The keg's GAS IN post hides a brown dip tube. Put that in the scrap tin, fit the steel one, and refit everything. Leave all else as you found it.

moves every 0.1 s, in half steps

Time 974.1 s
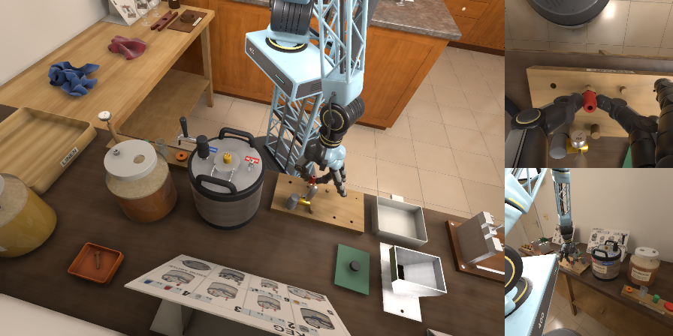C552 R562667369499600500597501475014t500481675i530599675m500518677r470603673e531494409

R496420502499484498500
R494410501500478500500
R492400497502472499500
R489396496502466499500
R482398495502462499500e472460580
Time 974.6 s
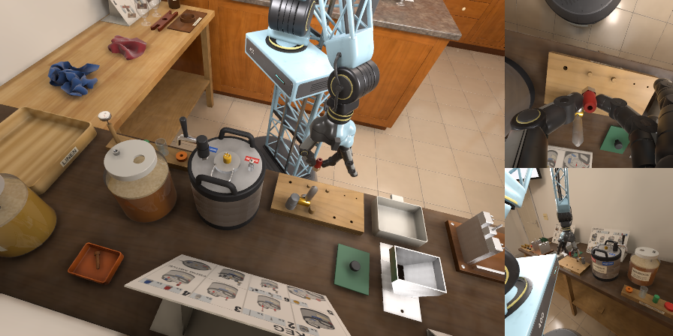C552 R560644369500600500600500496014t500481675i530599675m500518677r470603674e521483427

R478402495502462499500e481464576
R476408491502462499500e481470570
R468414488500462500500e480476564
R459420487500462500500
R450426485501462502500
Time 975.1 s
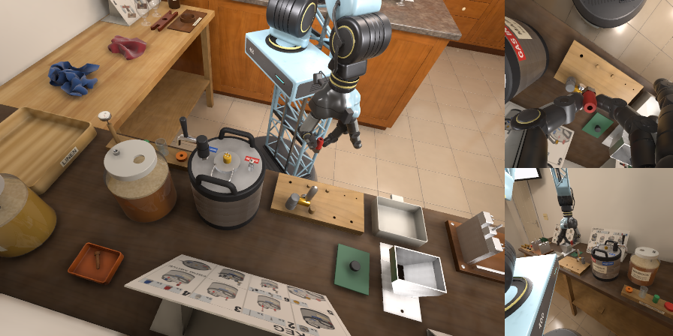C552 R554623367500600499597500526014t500481675i530599675m500518677r470603674e517475446

R439438481503462501500
R428450475502462499500
R415468472502462499500
R408484471500462500500
R403494469500464500500
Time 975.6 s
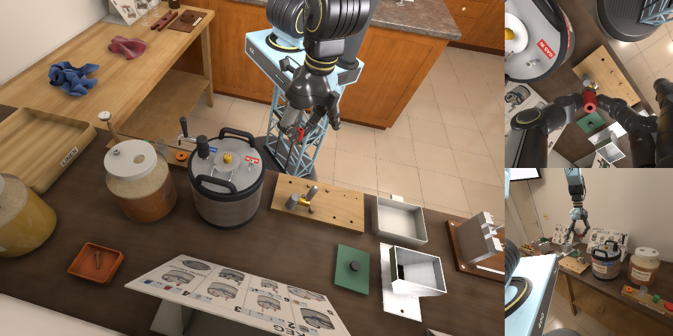C552 R535610361500600500581500559014t500481675i530599675m500518677r470603674e509475452

R401498470500466500500
R406500472498470501500
R417504476499476503500
R432506480499482503500
R446510482499488503500
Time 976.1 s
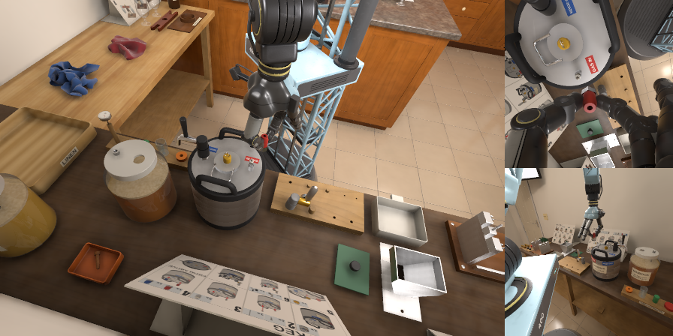C552 R513611354500600500564500577014t500481675i530598675m500518677r470603674e495480450

R467518490500494500500
R486524498
R496518500
R500508500498500501500
hold
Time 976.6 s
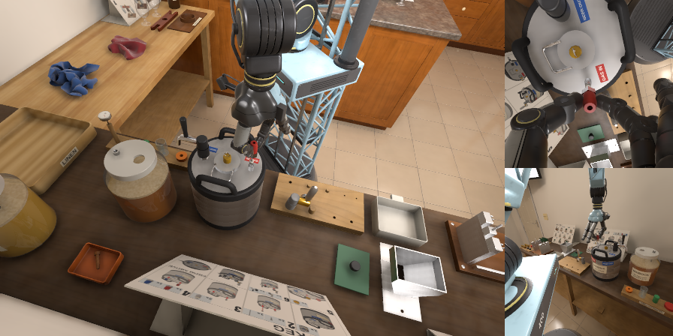C552 R508615353500600500562500579014t500481675i530598675m500518677r470603674e491483448

hold
hold
R498510501
R498524501
R497534499
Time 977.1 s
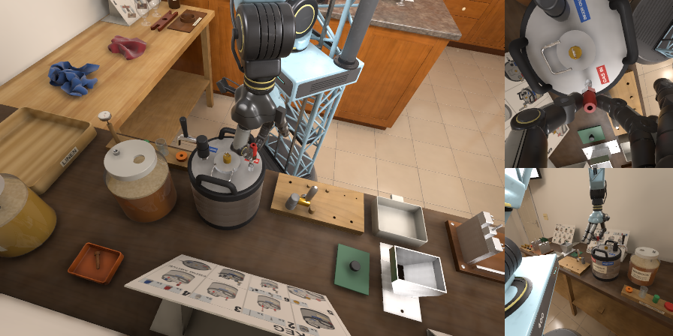C552 R508618353500600500562500579014t500481675i530598675m500518677r470603674e490483447

R499534498
R500528500
R501522502
R501512502
hold
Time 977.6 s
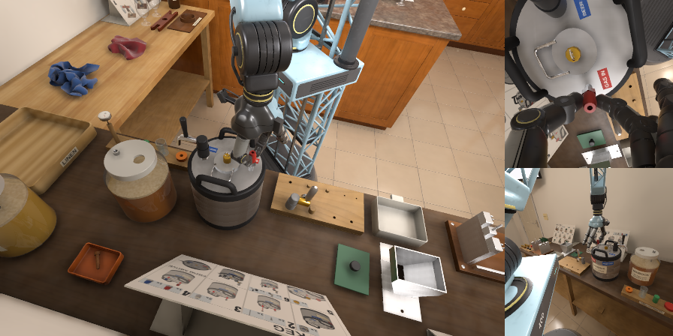C552 R508624353500600500562500579014t500481675i530598675m500518677r470603674e488486444

R500500500500498500500
hold
hold
R500500500
R500502500
R500508500
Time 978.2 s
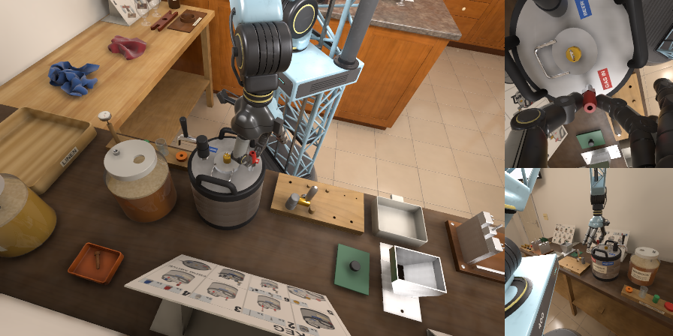C552 R508624353500600500561500579014t500481675i530598675m500518677r470603674e488486444

R500512500
R500514500
R500514500
R500514500
R501512502
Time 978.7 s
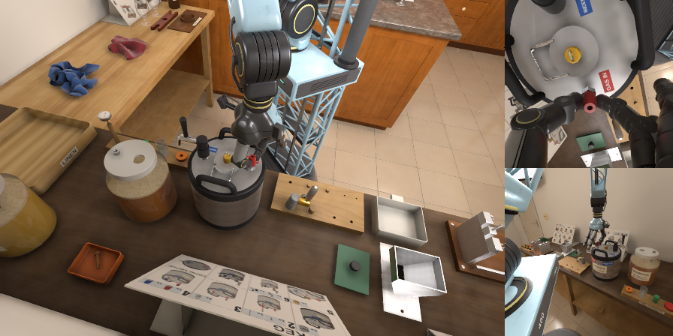C552 R508627353500600500561500579014t500481675i530598675m500518677r470603674e487488442

R501508502
hold
hold
R499500503500542500500
R499500503500584500500
R501500502501606502500
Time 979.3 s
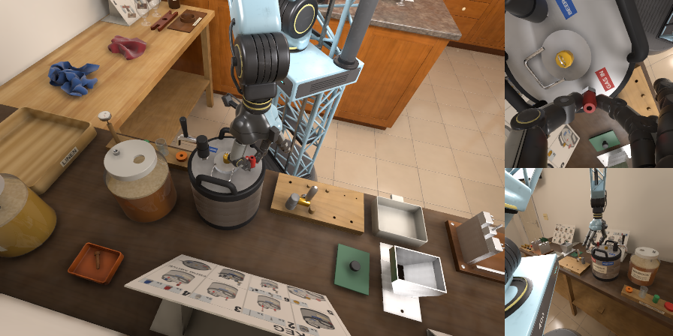C552 R508628353500600500580500560014t500481675i530598675m500518677r470603674e491486441

R501500502503606501500
R501500502500604500500
R501500502500604500500
R501500502500604500500
R500502500500604500500
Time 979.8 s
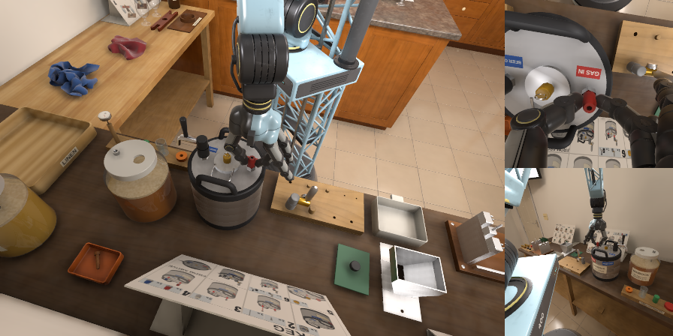C552 R508628353500600500596500474014t500481675i530598675m500518677r470603674e502482439

R501500502500602500500
R501500502502602499500
R500502500502602499500
R500502500500602500500
R500502500501598502500t500513495m500479491r500505497
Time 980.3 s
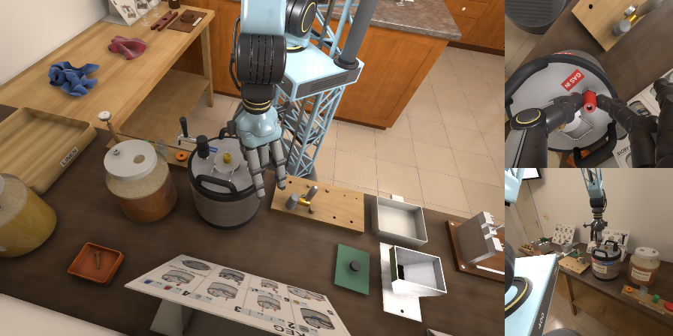C552 R508628353501600500539500408014t500481675i530598675m500518677r470603674e512480437

R500502500500570500500t500505498m500492497r500502499
R500500500500536500500t500499500m500500501r500499500
R500500500500508500500m500501500r500498501
R500502500500490500500m500501500
R500502500500456500500t500499500
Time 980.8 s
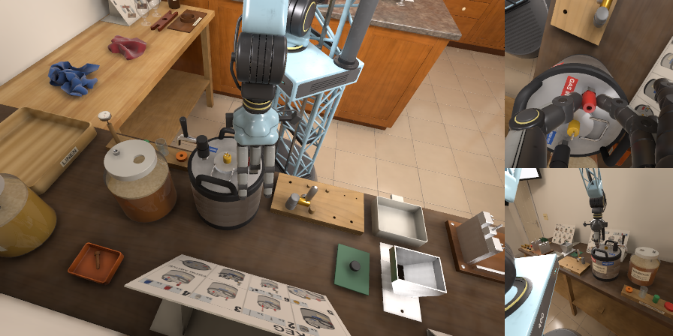C552 R508628353500600500510500400018t500479676i530598675m500520678r470603673e515479436

R500500500500422500500t500497500i500503498m500503500r500503498
R498500501500402500500t500494500i500510494m500505500r500508495
R498500501500396500500t500493500i500515491m500506500r500514490
R498500501500396500500t500496500i500516489m500503500r500513491
R500500500500398500500i500514490r500510492
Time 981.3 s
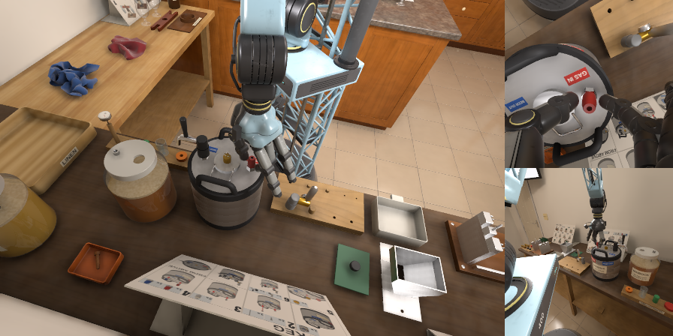C552 R508628353500600500578500437030t500473676i530612667m500525678r470615665e507481438

R500500500500398500500i500511491r500509492
R500500500498398501500i500508493r500507494
R500500500498398501500
R500500500500398500500i500505496
R500500500500398500500t500501500i500505496m500499500
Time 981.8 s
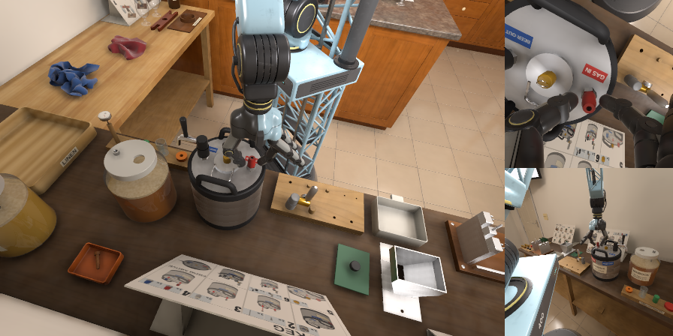C552 R508628353499600500598500522030t500472676i530620661m500525678r470625657e497484440

R500500500500396500500t500505500m500496500
R501500502500398500500t500508500m500492500
R500500500500424500500t500505500m500495500
R498500501500460500500t500505500m500495500
R500500500500490500500t500501499m500498499
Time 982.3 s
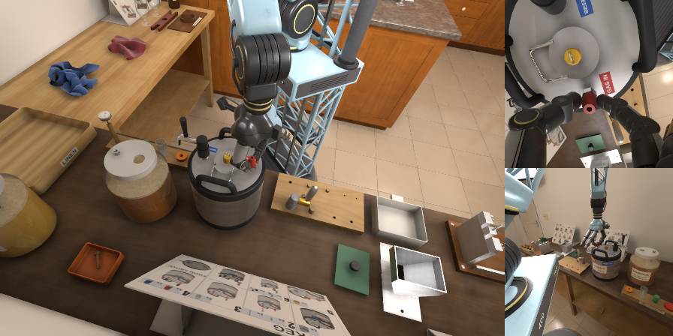C552 R508628353499600500561500580019t500478676i530625657m500520678r470625657e487488441

R501500502500508500500t500507497i500497502m500488495r500498502
R500500500499542498500t500514494i500494506m500479491r500494505
R500498500500578500500t500517493i500493506m500475489r500491507
R502498499500600500500i500492506r500492507
R502498499500604500500i500492506r500492506
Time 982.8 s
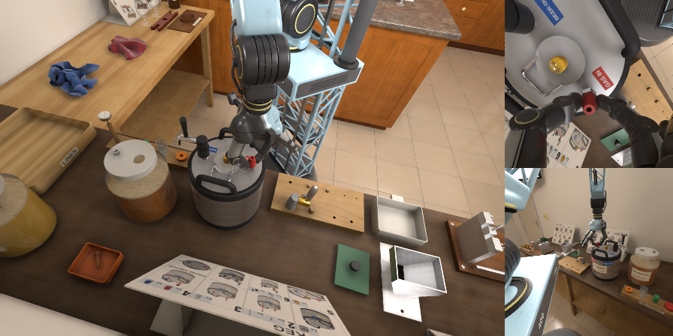C552 R508629353500600500588500547015t500480675i530617663m500518677r470617664e493485440

R500498500500604500500i500492506r500492506
R500498500500604500500i500492505r500492505
R499498498500602500500t500515494i500492505r500492505
R500498500500602500500i500492505r500493504
R499498498500602500500i500492505r500493504
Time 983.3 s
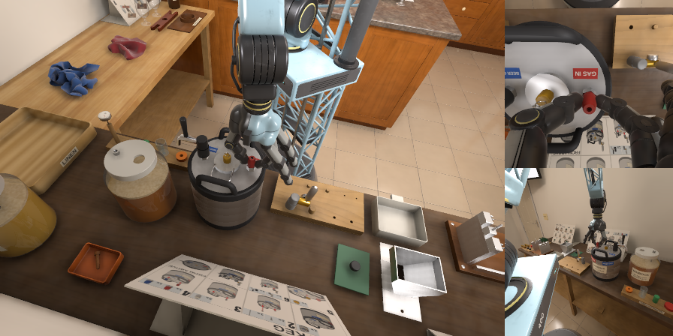C552 R508629353500600500592500460015t500480675i530605671m500518677r470605671e504482438

R499498498500602500500
R499498498500602500500r500495502
R500498500500602500500
R500498500500602500500t500514495m500478491r500498501
R498498501500578500500t500506498m500490497r500501500
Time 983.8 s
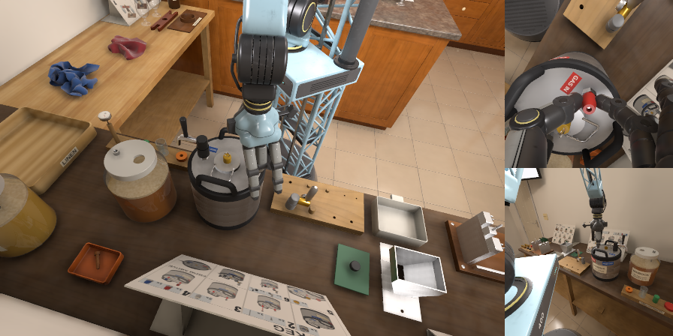C552 R508629353500600500535500406015t500480675i530599675m500518677r470598675e513480437

R498498501500542500500t500500499m500500501r500502499
Rt500499500m500501500
R498500501500494500500
R498500501500464500500t500499500m500500499
R498500501500428500500t500498500m500501499
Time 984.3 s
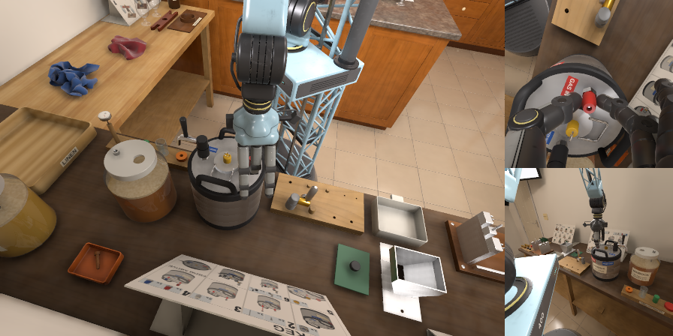C552 R508629353500600500511500401019t500478675i530599675m500520678r470600674e514480437

R498500501500404500500t500496499m500503499
R500500500500398500500t500497500m500504500
R500500500500398500500m500503500
R500500500500398500500i500509495r500508496
R500500500500398500500t500498501i500514491r500515491
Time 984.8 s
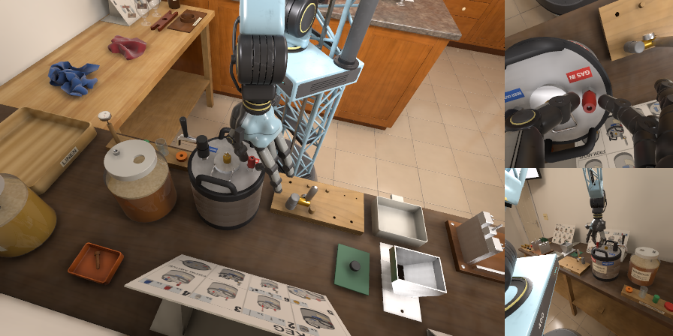C552 R508628353500600500586500449026t500475675i530601674m500524677r470602673e505481438

R500500500500398500500i500514491m500501501r500516489
R500500500500396500500i500513491r500514490
R498500501498396501500i500512490r500511491
R499500503498398501500t500501500i500510492r500508493
R501500502500398500500t500504500m500496500r500503497
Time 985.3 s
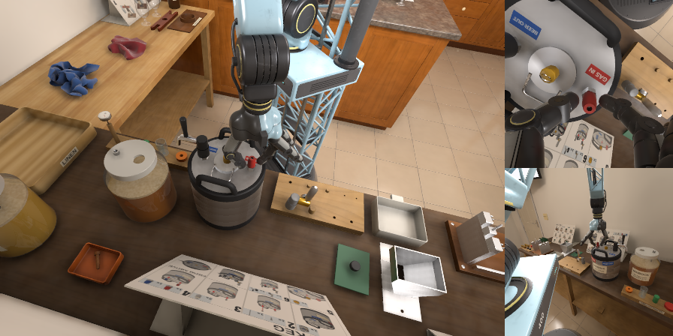C552 R508629353500600500593500536028t500474676i530621660m500525678r470621660e495485440

R500500500500396500500t500505500m500495500
R499500498500418500500t500505500m500495500
R500500500500454500500t500505500m500495500
Rt500505500m500494500
R502500499500502500500t500504498m500493497r500503497
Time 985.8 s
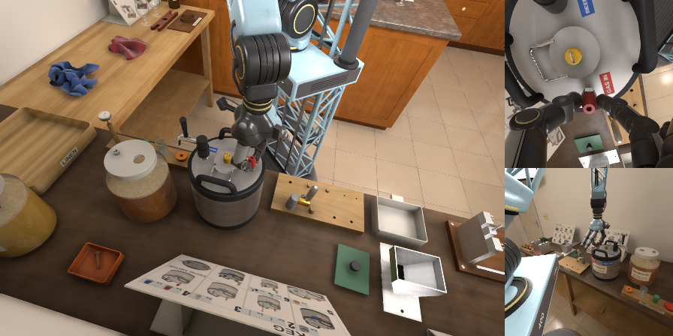C552 R508629353499600500559500581018t500479676i530625657m500520679r470621661e486488441

R501500502500532500500t500510496i500496503m500484493r500499500
R501500502500572500500t500516493i500492507m500475488r500496503
R502500499500598500500t500516493r500494505
R500500500500604500500t500517493i500492506m500475489r500495504
R500498500500604500500i500492506r500496502
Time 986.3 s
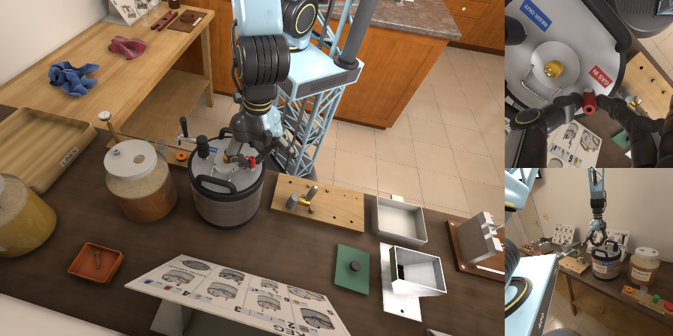C552 R508629353500600500594500534015t500480675i530617664m500518677r470612667e495485440

R502498499500604500500i500492506r500497502
R499498498500602500500i500492505r500498501
R499498498500602500500r500494504
R499498498500602500500
R499500498500602500500i500495503r500495503
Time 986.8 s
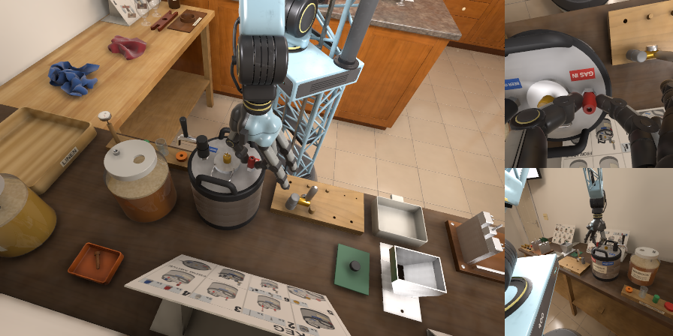C552 R508629353500600500585500447015t500480675i530605671m500518678r470605672e505481438

R499500498500602500500i500494503r500498501
R499498498500604500500
R499498498500604500500i500496502r500499500
R497500499500582500500t500508497i500501500m500487495
R497500499500548500500t500501500i500503499m500500501r500501500
